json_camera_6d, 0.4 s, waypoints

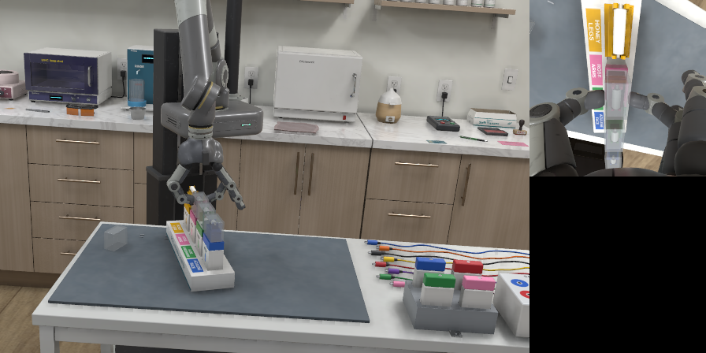R -166 66 1564, -3 95 32, 95 -7 30, 27, tips 0 -28 158, 30 99 175, 0 23 160, -30 99 175. Base. Camera 697, 6 -95 -30
{"arm": {"position": [-0.166, 0.066, 1.564], "rotation": [-0.308, -0.314, 0.898, 0.951, -0.068, 0.302], "gripper": 0.027, "thumb": [0.000, -0.028, 0.158], "index": [0.030, 0.099, 0.175], "middle": [0.000, 0.023, 0.160], "ring": [-0.030, 0.099, 0.175]}, "base": [0.000, 0.000, 0.000]}

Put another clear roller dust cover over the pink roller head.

{"arm": {"position": [-0.165, 0.062, 1.563], "rotation": [-0.308, -0.313, 0.898, 0.951, -0.068, 0.302], "gripper": 0.030, "thumb": [0.000, -0.030, 0.158], "index": [0.030, 0.099, 0.175], "middle": [0.000, 0.025, 0.160], "ring": [-0.030, 0.099, 0.175]}, "base": [0.000, 0.000, 0.000]}
